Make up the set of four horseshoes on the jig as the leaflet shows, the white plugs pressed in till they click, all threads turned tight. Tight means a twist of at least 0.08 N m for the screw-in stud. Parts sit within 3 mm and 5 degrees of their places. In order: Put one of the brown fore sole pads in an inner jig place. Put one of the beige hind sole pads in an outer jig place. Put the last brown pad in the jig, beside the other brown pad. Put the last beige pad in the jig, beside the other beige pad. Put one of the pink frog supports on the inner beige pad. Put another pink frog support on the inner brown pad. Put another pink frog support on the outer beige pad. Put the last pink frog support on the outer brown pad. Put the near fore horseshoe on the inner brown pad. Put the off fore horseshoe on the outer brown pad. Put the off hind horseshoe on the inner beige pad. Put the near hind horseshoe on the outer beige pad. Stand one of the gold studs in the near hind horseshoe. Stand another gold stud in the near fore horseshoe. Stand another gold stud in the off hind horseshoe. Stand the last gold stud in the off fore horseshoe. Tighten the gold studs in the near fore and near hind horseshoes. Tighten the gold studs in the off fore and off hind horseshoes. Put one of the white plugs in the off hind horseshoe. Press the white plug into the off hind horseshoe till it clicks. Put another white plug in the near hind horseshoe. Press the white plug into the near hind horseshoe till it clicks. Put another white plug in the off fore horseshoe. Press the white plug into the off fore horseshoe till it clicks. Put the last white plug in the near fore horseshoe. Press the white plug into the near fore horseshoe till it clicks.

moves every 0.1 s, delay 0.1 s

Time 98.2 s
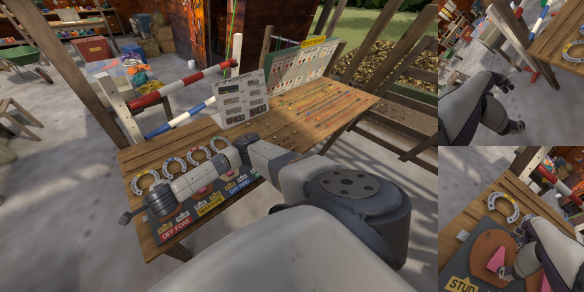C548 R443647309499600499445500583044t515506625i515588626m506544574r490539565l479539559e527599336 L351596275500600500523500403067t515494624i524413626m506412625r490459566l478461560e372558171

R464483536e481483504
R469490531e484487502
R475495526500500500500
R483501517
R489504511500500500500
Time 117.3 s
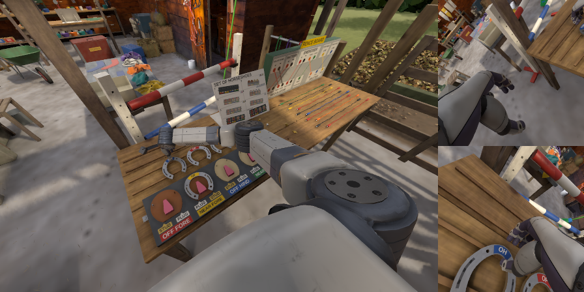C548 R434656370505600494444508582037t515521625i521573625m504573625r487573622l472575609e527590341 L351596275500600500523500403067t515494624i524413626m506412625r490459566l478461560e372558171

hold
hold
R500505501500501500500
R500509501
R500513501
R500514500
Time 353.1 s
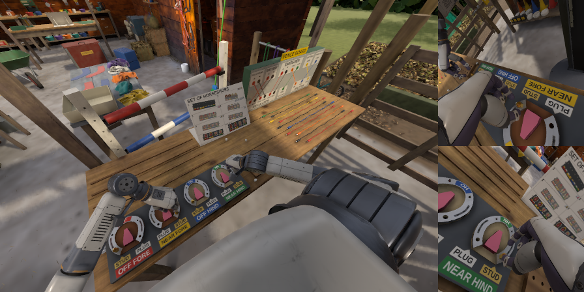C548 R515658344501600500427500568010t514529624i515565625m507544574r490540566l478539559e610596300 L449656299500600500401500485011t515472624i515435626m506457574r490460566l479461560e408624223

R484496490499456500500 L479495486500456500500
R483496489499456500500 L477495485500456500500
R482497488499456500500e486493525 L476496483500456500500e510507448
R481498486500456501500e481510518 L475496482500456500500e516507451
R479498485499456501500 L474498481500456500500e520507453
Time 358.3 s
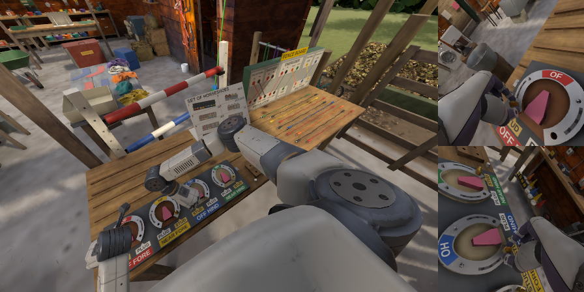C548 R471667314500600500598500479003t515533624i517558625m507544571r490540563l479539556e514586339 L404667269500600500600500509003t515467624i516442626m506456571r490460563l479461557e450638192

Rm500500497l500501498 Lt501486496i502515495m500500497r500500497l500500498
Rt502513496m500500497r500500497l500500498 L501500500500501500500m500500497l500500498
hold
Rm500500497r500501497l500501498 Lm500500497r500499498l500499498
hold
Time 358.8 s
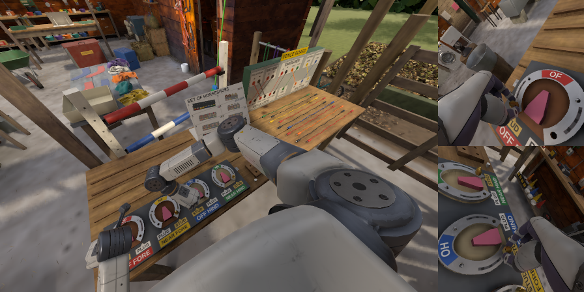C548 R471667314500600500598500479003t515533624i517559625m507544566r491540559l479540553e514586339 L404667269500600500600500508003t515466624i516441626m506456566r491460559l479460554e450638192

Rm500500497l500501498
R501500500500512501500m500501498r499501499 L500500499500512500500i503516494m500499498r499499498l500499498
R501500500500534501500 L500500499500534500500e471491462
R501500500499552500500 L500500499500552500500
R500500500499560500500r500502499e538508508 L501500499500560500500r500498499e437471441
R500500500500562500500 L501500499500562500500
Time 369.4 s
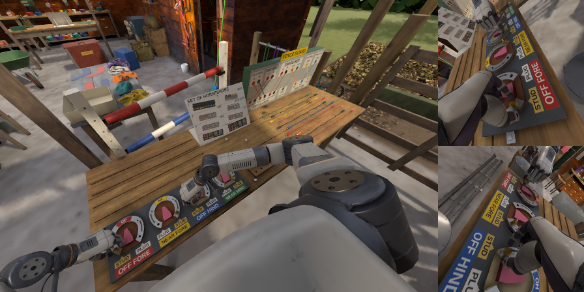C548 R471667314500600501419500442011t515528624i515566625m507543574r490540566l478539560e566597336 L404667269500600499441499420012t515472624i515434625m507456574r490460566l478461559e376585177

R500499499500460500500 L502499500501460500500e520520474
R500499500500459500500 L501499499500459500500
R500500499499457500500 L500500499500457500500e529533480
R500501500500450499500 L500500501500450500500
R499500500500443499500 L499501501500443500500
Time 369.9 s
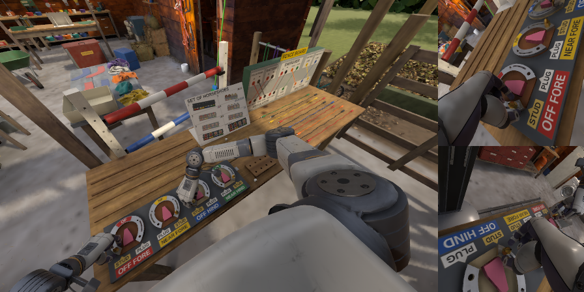C548 R471667314499600500467500405011t515528624i515566625m507543574r490540566l478539560e553597339 L404667269500600499496499400012t515472624i515434625m507456574r490460566l478461559e384593169

R499499500500440500500e444493502 L498500501500439501500
R500500500500439500500 L498500499500437501500
R500500501501439500500 L500499499500437501500
R500500501501438499500t500505500i500496500e453489495 L501500500499438501500t500495500i500504500
R500500501501438499500 L501501501499438500500
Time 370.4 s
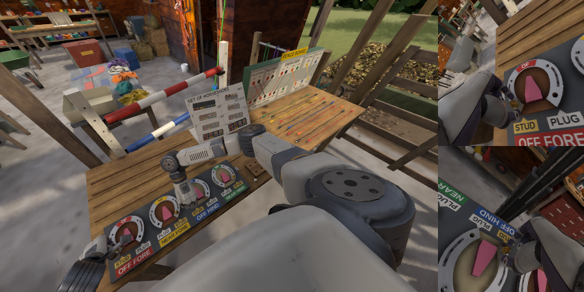C548 R471667314499600500560500420011t515528624i515566625m507543574r490540566l478539560e529594340 L404667269501600501581500442012t515472624i515434625m507456574r490460566l478461559e412622171

R499501501501445499500i500495500 L502501501499445500500t500495500i500504500e549532554
R499501500500466500500t500504500i501495500 L503500501499466500500t500496500i501505500
Rt500504500i500499500 Lt500496500
R500500500500498500500t500504500 L501500501499498500500t500496500i500500499
Rt500502499i500495499 Lt500497499i500504499
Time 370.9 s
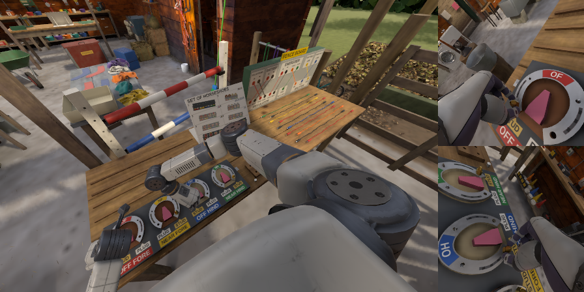C548 R471667314500600499598500479003t515534624i515561626m507543574r490540566l478539560e517590338 L404667268500600501600500509004t515466625i516439626m507456574r490460566l478461559e431635188

Rt501507497i502489497m500500498r500500498l501500498 Lt500492497i501510497m500500498r500500498l501500499
Rt501512496i503484495m500500497r500500497 Lt501487495i502515495m500500497r500500497l501500497
R500500500500507500500t501513496m500500497l501500497 L500500500500507500500t502487495i503515495m500500497
R500500500500527500500t501514496m500500497r500500497 L500500500500527500500t502486495m500500497r500500497
R500500500500547500500m500500497r500500497l501500497 L500500500500547500500m500500497r500500497l501499498
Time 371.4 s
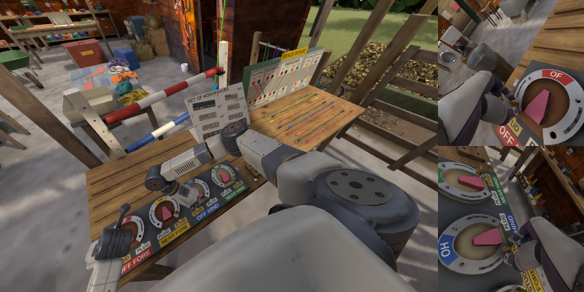C548 R471667314500600499597500477001t515534624i516559625m507543571r490540563l479539558e517590338 L404667268500600500600500507002t515465624i516440625m507456572r490460563l479461557e431635188

R501500500500559500500m500500497e535509506 L500500500500559500500m500500497l501499498e443461449
R501500500500561500500t503514495m500500497r500500497l500500498 L501500500500561500500m500500497r500500497l501499498
R500500500500561500500t504514495m500500497l500500498 L501500500500562499500m500500497l500500498
R500500500500561500500 L502500500500562499500t501487496m500500497r500499497l500500498
R501500500500562501500m500500497r500501498l500501498e556505501 L502500500500563499500
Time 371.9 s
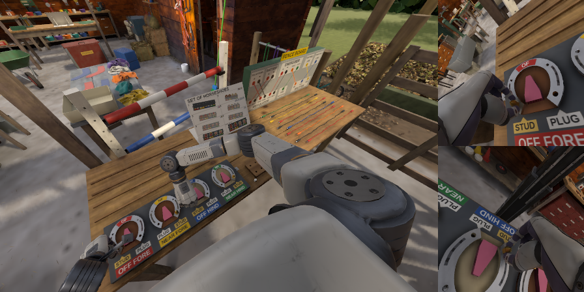C548 R471667314500600500543500410001t513535624i517559625m507543567r490540559l479539554e533595340 L404667269499600499568500427002t516465624i517440625m507456567r490460560l479460554e407617168

R501500500500559501500 L501500500500559499500m500500497r500499498l500499498
R501499500500551501500 L501499499501551499500
R501500500500545501500t505514495m500501498r500501499l500501499 L500499499501544499500
R501500500500540501500 L500500499500540499500t503487496m500499499r499499499l500499499
R501499499500539501500 L500500499500539499500
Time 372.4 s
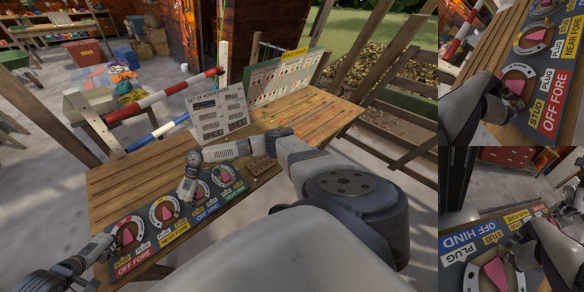C548 R471667314501600500448501415001t514535624i517559625m507544563r490541557l478541552e560597338 L404667268499600500476500403002t515465624i517440625m507456563r490459557l479459552e381589171

R501499499500538501500m500501500r499501499l500501499 L501500500500538499500
R500499498500538501500e530513482 L501500500500539499500r500498499
R500500498501542501500e531528469 L502499500500543499500
R501500498501547500500e529536460 L502499499500548499500
R501500499501551500500 L502499499500552500500
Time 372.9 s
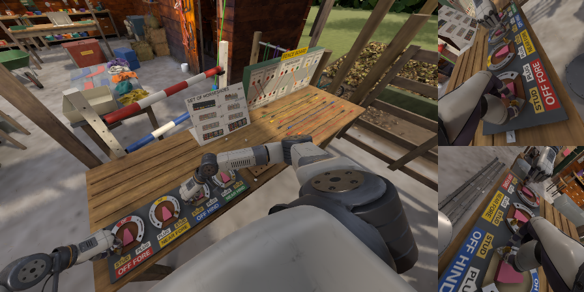C548 R471667314500600500406500465002t514535624i517559625m507545563r490542556l478542551e574605327 L404667269500600500421500439002t516465624i517440625m507455563r490457556l478458551e377591182

R501500499501555500500 L501499499500555500500e498513544
R500499499501558500500 L501499499500558500500
R500499499501560500500 L501499499500560500500
R500499499501562500500t505514496r500501500 L501499499500562500500e500504553
R500499499502563500500 L501499499499562501500
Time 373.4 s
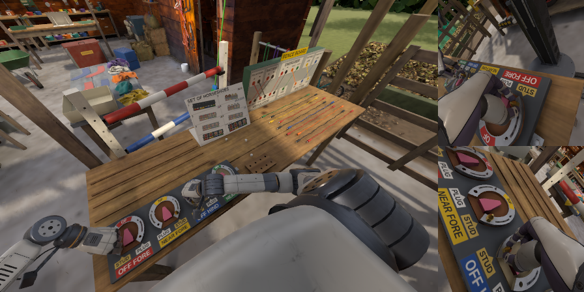C548 R471667314501600499411501545002t515535624i517559625m507545563r490542556l478542551e576620309 L404667268500600501401500517003t516466624i517441625m507455563r490457556l478458551e377596199

R500499499502562500500t503508498i501493498 L500499499499561501500t501492498i501507498
R500499499501562499500t499501500i500499500r500499500 L500500500499561501500t500499500i500501500e504497539
R500499499501552499500t499498500i500502500 L500500500500552500500t500502500i500498500e502492532
R500499498501530499500t499496500i499504500 L500499500500530500500t499504500i499496500
Ri499504499 Lt499504500i500496500
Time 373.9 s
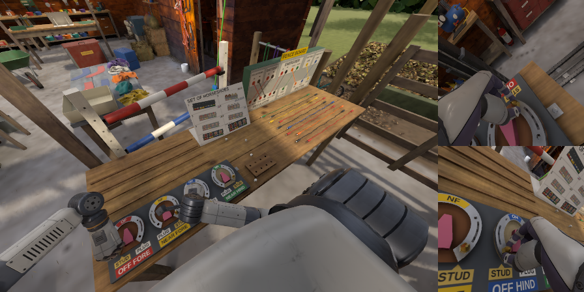C548 R471667314499600499490501600004t514533624i517560626m507545563r490542556l478542551e555637282 L404667269500600500461500592005t517467625i517440626m507455563r490457556l478458551e378594220

Ri500503500 L500500500i500497500
Ri500502500m500500502r500499502l500499501 Lt499502500m500500502r500501502l500501501
R500500500500498500500t500499500i499502500m500498507r500499506l501498505 L500500501500497501500i499499500m500502507r500502506l501502505
R499500501500480500500i499501500m500498507r500499505l500499504 L500500500500479500500i499499500m499501508r500502504l500502504
R499500501500458499500m500498505l501498504e540486536 L500500500500458500500m499501508r500502507l501502504
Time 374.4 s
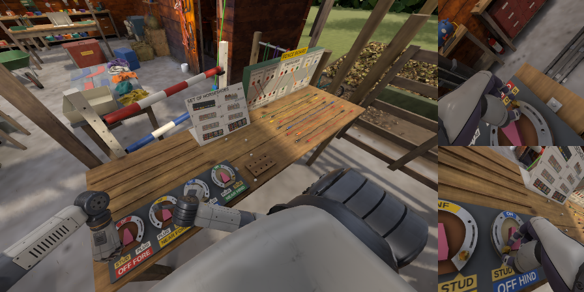C548 R471667314500600500499500600009t514530624i516565625m507545565r490541558l478541552e552638279 L404667269500600500469500595011t516471625i516436626m507456565r490458558l478459552e378594221

R500500501500443500500t501499500m500499504r500500502l501498503 L500500499500443500500l500501504
R501499500500438500500m499500502r500500502l501499503 L500500500500439500500r500501505
R501499499499437500500m499500502r500500502 L500500500500438500500m500500502r500500502l500500503e494496455
R500499499499438501500m500501502r500500502l500500502 L499500500500439500500r500500501
R499499500499439501500r500500502 L499500500501440500500
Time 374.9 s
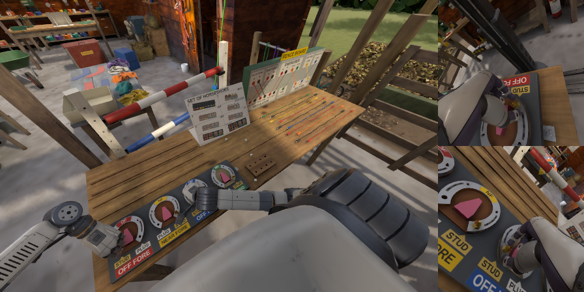C548 R471667314502600500418501557010t515529624i515566626m506542572r490540564l479539558e575622307 L404667269499600499404499529011t515472625i516435626m506457573r490460566l478461559e375593202

R500499501499440501500m500501502r500500502l500500501 L499500500501440500500
R500498501499443501500 L500500500501443499500
R500498501499447501500e484459547 L500500500501446500500e500481460
R499498501499450501500e475460544 L500500500501450500500
R499499502499455501500e471466536 L501500499501455500500
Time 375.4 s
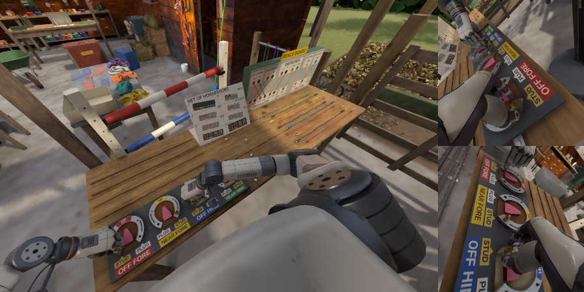C548 R471667314501600501403501475011t515529624i515566625m506543574r490540566l478539559e574606327 L404667269500600499416499446011t515472625i516435626m506457574r490460566l478461559e376589184

R499499502499458500500 L501500499501459500500e506495475
R499499500499459500500 L502499500501461500500e513508475
R500499499500459500500 L502499500501460500500e521521474
R500500499500459500500 L501500500501459500500
R500500500500457500500 L500501500500456500500e530535480
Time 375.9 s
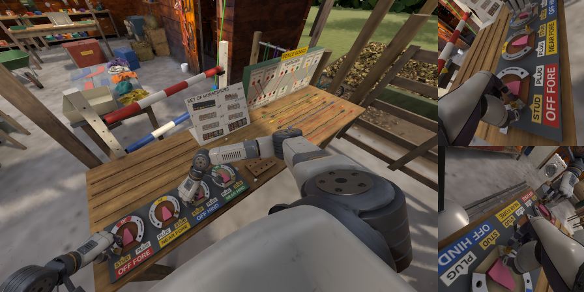C548 R471667314500600500443500418011t515529624i515565625m506543574r490540566l478539559e560597338 L404667269500600500470500405011t515472625i516435626m506457574r490460566l478461559e380588172

R499500501500450500500 L500500501500449500500
R499500501500443500500 L499500501500442501500
R500500500500439499500 L498499500500438501500
R500500500500438499500e445491499 L498500500500437501500
R500500500501438499500 L500500500499437500500
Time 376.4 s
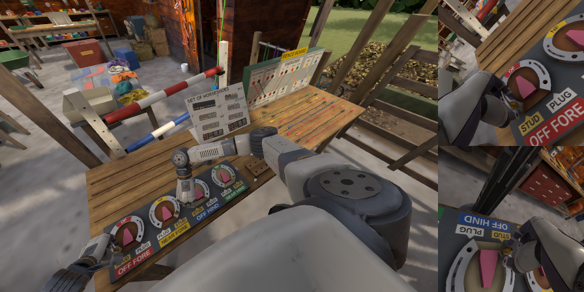C548 R471667314499600500535500406011t515529624i515565625m506543574r490540566l478539559e533595339 L404667269501600501561500421011t515472625i516435626m506457574r490460566l478461559e407617168

R499500501501439500500t500504500i500495500 L501501500499438500500t500494500i500505500e565553546
R499500501501439500500 L501500501499438500500
R500500501500447499500t500504500i500494500e468484497 L502500501499447501500t500494500i500506500
R500500500500468499500t500504500i501494500 L503500501499468500500t500499500i501506500
Rt500499500i501494500 L502500501498488500500t500498499i500503499
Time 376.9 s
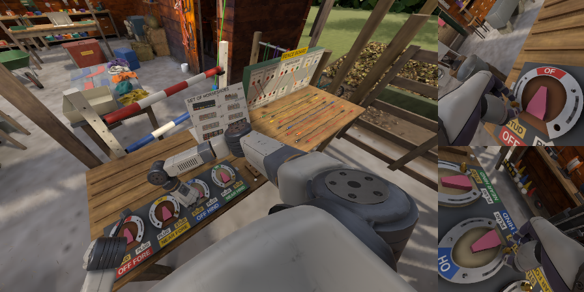C548 R471667314499600499595500468005t515532624i515561626m506543574r490540566l478539559e518591338 L403667268500600501600500499004t515467625i516439626m506457574r490460566l478461559e430634185

Rt500501499i501497499 Lt501493498i501507498m500500499
Rt500507498i501493497m500500499r500500499l500501499 Lt501487496i501510496m500500497r500500497l501499498
Rt501514496i502489495m500500497r500500497l501500497 L501500501t502483495i502514495
Rt501515496i502487495l501501497 Lm500500497r500500497l501499497
Rm500500497r500500497 Li502514495m500500497r500500497
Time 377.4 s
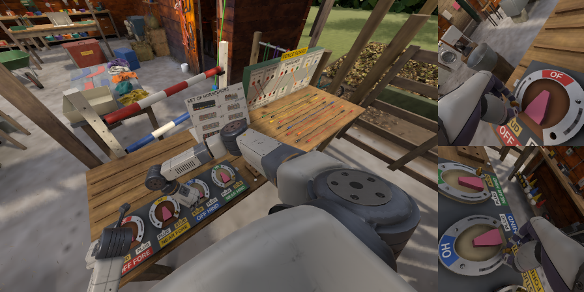C548 R471667314500600499598500478003t516533624i516558625m506544573r490540565l478539558e516589338 L404667269500600500600500510002t515466624i516441626m506457572r490460564l479460558e432636189

Rm500500497r500500497l501501498 L501500501m500500497r500500497l500500498
Ri502487495m500500497l500500498 Lm500500497r500500497l500500498
Rm500500497r500500497l500500498
Lm500500497r500499497l500499498
Rm500500497r500501497l500501498
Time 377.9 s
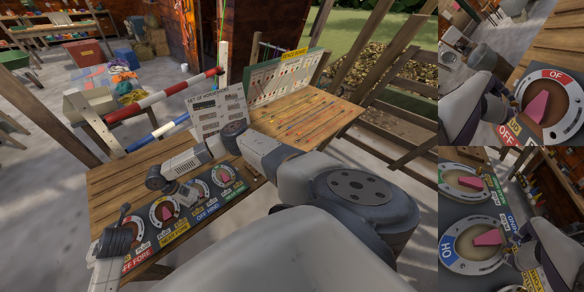C548 R471667314500600499598500478002t516533624i516558625m506544568r490540560l479540554e516589338 L404667269500600499600500509002t515465624i516441626m506456568r490460560l479460554e433636190

R500500500500501500500 L500500501501501500500
R500500500500518500500 L500500501501518500500m500500497r499499498l500499498
R500500500500540500500m500500497r500501498l500501498e520506504 L499500500500540500500e462480461
R500500500500556500500 L500500500500556500500
R500500500500560500500 L500500500500561500500m500499498r500498499l500500499
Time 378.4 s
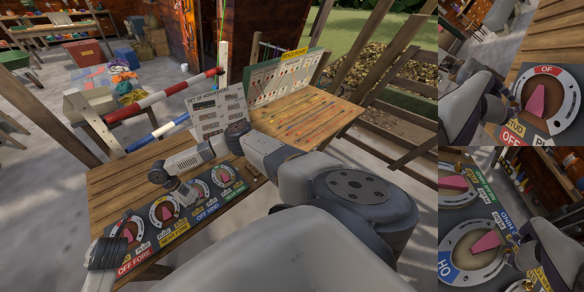C548 R471667314500600500585500448002t515533624i516558625m506544564r490542557l478541552e519591338 L404667269500600500597500477002t515465625i516441626m506456564r490459557l478458552e427633183

R500500500500561500500m500501499r499501499e547509506 L501500500500562500500e434445458
R501500500500562501500 L501500500500562499500
R501500501500561501500 L501500500500562499500
R501500501500560501500t504514496r500501500e556504499 L501500500500561499500
R501500501500555500500 L500500500501555499500
